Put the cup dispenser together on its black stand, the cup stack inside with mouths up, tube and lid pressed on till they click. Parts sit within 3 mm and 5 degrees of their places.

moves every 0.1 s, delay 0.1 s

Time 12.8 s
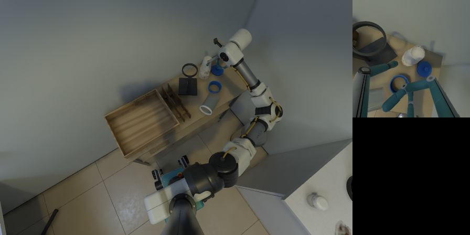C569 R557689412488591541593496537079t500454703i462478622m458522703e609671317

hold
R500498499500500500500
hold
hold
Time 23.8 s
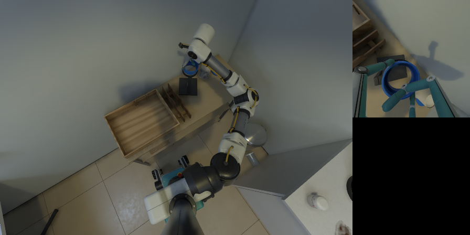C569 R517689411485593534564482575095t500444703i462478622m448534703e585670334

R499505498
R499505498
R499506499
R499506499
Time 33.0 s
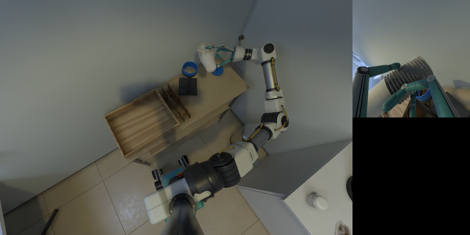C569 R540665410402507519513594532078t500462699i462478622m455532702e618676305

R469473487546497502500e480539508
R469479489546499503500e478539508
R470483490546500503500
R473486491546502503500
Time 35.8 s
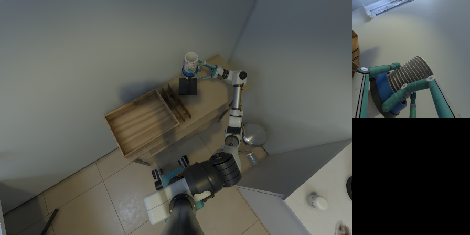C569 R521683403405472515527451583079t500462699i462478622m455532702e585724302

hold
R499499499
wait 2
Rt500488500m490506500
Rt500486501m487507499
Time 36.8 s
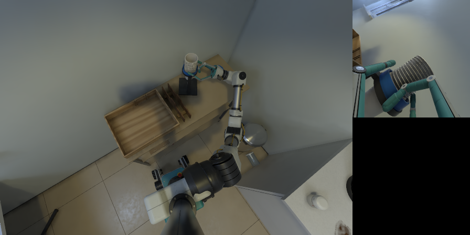C569 R521684403405472515527451583101t500445700i462478622m441540701e584725302

Rt500489500
Rt500492500
Rm500499500
hold
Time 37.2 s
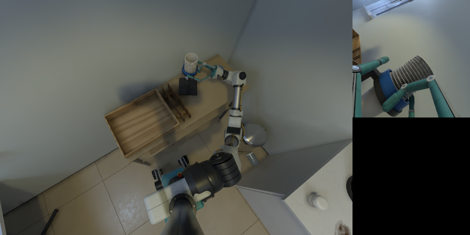C569 R521684403405472515527451583114t500428700i462478622m437538700e584725302

hold
R516496495
R534493492500501499500e519491496
R557489489499502498500e531487490
R569487486498504497500e537484486
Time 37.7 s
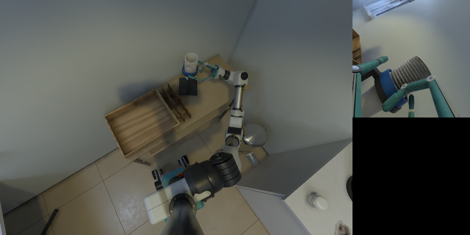C569 R525683402405472515527451583115t500426700i462478622m436537700e587724301

R571487485496507496500e538485479
R564490482495509495500
R550499471493511493500
R537511459492511492500
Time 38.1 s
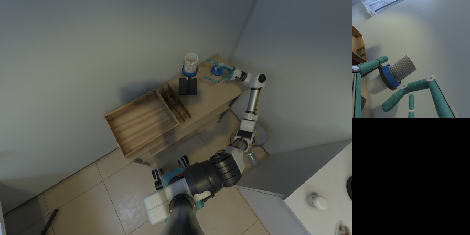C569 R551680398406478525532454583115t500426700i462478622m436537700e602719290

R525524443491511492500
R517534432492511493500
R510541426492510493500
R507544425492509493500
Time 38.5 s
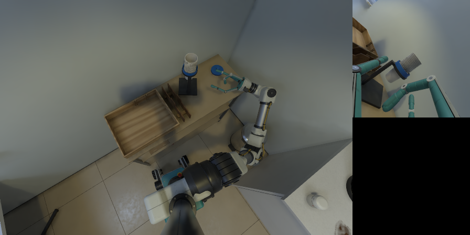C569 R560690380409490539540459582115t500426700i462478622m436537700e605727262

R508546427492508492500
R511549430491508492500e485505416
R517552434491509491500e484498420
R522553437490509490500
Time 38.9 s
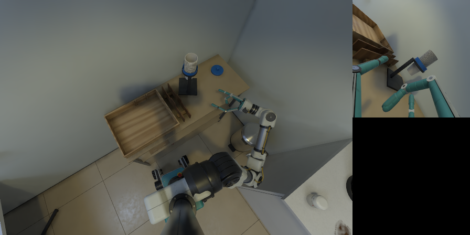C569 R563705359413501549545463581115t500426700i462478622m436537700e601731239

R527555441489509489500
R530555444488509489500
R532556447487509488500
R535556449487509487500
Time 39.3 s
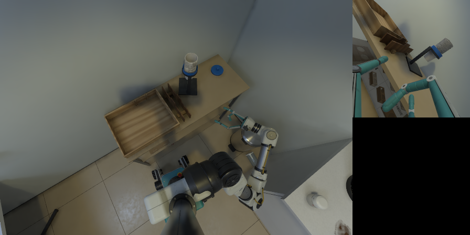C569 R572725340420518557550468580115t500426700i462478622m436537700e595728214

R537557452486508486500
R539557454486508486500
R540557457486508485500
R541557458486508484500
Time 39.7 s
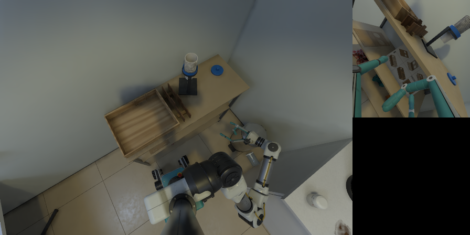C569 R588749322432541561555473579115t500426700i462478622m436537700e589720196

R542557459487508483500
R542558460487508483500
R542558461487508482500
R542558462486507481500
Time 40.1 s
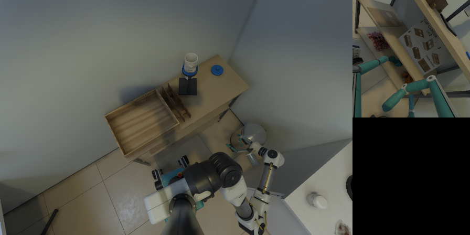C569 R603770308448562559557474578115t500426700i462478622m436537700e586716190

R541558462486507479500
R540558463486507477500
R539559463486507474500e481508495
R537559465486507472500
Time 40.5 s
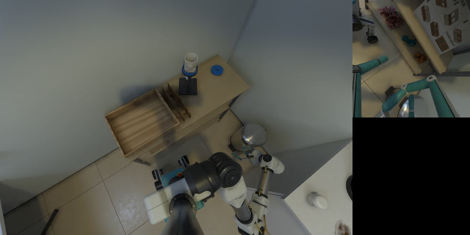C569 R617789296466578552557473578115t500426700i462478622m436537700e584715187

R531555470487507469500
R523548477488506467500
R511538487490505466500
R501531496492504467500e433538517
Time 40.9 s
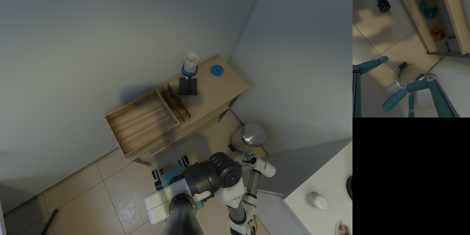C569 R632811283503592539551465578115t500426700i462478622m436537700e569722187

R495531501495503473500
R494533503497503481500
R496525502499502489500
R497514502
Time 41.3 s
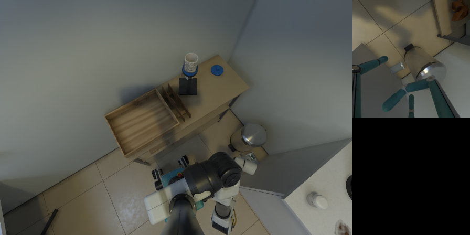C569 R634821282530590533543457579115t500426700i462478622m436537700e555731191

hold
hold
hold
hold
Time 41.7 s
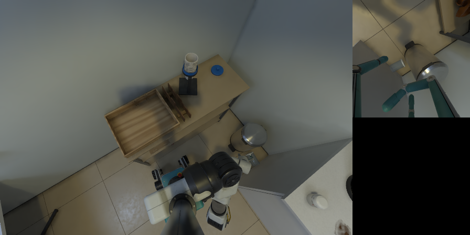C569 R634825282534588533542455579115t500426700i462478622m436537700e551733194

hold
R500499500
R500500501
hold
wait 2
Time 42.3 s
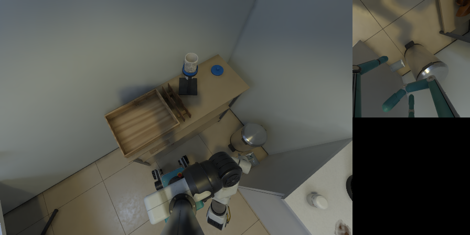C569 R634825283534588533542455579115t500426700i462478622m436537700e551733194

B500499500
B501492497
B502479491
B504464485
B505451480
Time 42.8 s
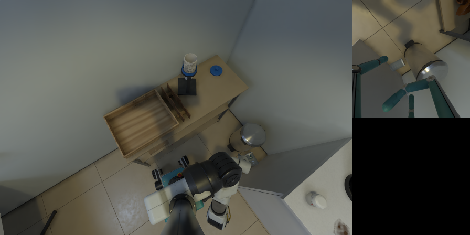C569 R637824284534588533541454579115t500426700i462478622m436537700e557734197

B506442476
B506437474
B506438474
B506443476
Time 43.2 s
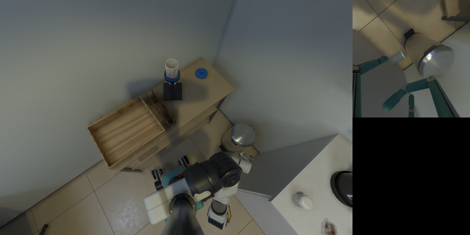C569 R636825284534588533542455579115t500426700i462478622m436537700e554734196

B505452480
B504464485
R497496498500500499500 B502478491
hold
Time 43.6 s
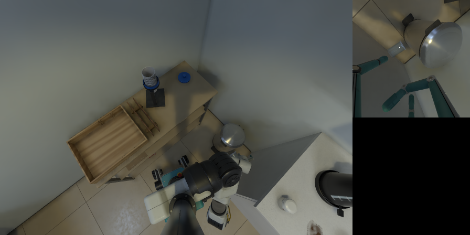C569 R632826281533589532542455579115t500426700i462478622m436537700e548733193

hold
hold
hold
hold
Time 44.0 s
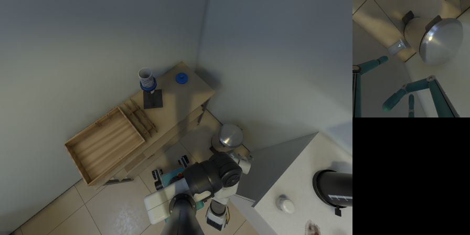C569 R633824282534588532541455579115t500426700i462478622m436537700e550733194

hold
R501500501
hold
hold
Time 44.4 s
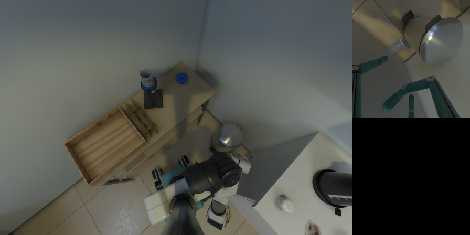C569 R634825283534588532542455579115t500426700i462478622m436537700e551733194

hold
R500500500
R500502499e503503500
R500507499e505506500
R500513498e505510499
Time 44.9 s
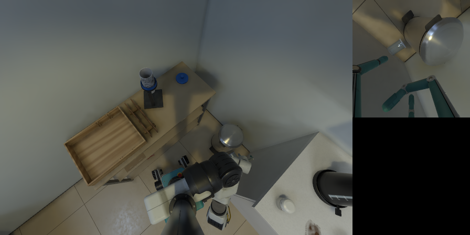C569 R635825282534588532542455579115t500426700i462478622m436537700e552733193

R500519499e505514500
R500524498499500500500e505518501
R500529499e505520502
R500530499e505521503
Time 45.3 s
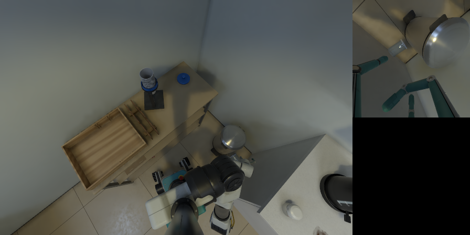C569 R638825275534589532542456579115t500426700i462478622m436537700e555730188

R500528500e504520503
R500525499500500499500e503519502
R499524499e503519502
R500525499e503519502
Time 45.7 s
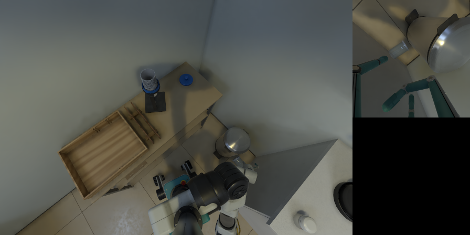C569 R642826265534589531541456580115t500426700i462478622m436537700e560728179

R500526499e504519503
R500525499e504519504
R499526499e503519504
R499526499e503519504
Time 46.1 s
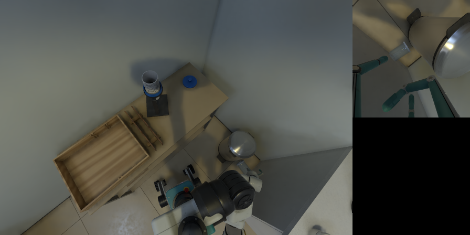C569 R648824253535588531541456580115t500426700i462478622m436537700e566723167

R499527499e503519505
R500525499500500500500e504518505
R500525499e504517505
R500525499e504517506
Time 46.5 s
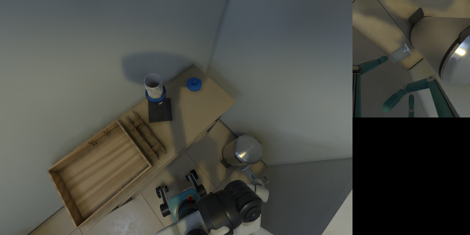C569 R655821238535589531541456580115t500426700i462478622m436537700e574718154

R500524500e504516506
R500522500e503515506
R500520500e503514505
R500522500e503515506
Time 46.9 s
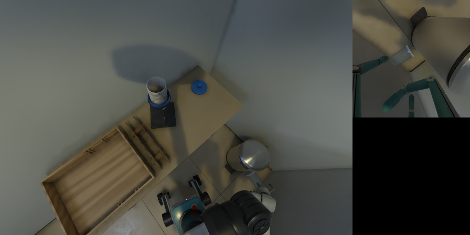C569 R660819226535589531541456580115t500426700i462478622m436537700e580712143

R500522500e504515506
R499524500e504515506
R499525500e504516507
R499526501e504516507
